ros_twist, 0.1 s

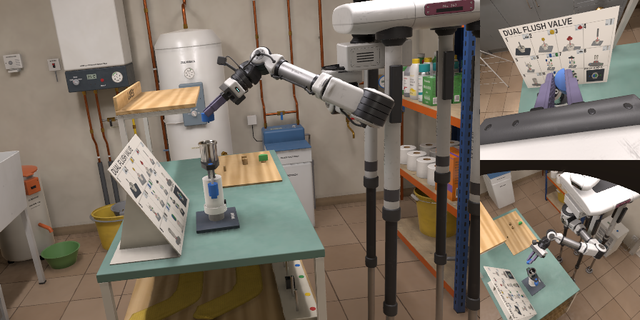R 674 207 345, 79 18 -58, 22 -97 0, 17. Base. Camera 483 1548 572, 8 -96 -28, -99 -5 -10

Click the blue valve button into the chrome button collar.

twist: {linear: {x: -0.006, y: 0.111, z: -0.102}, angular: {x: -0.03, y: -0.01, z: -0.09}}
gripper: {position: 0.008}
cmd_vel: {linear: {x: 0.000, y: 0.000}, angular: {z: 0.00}}
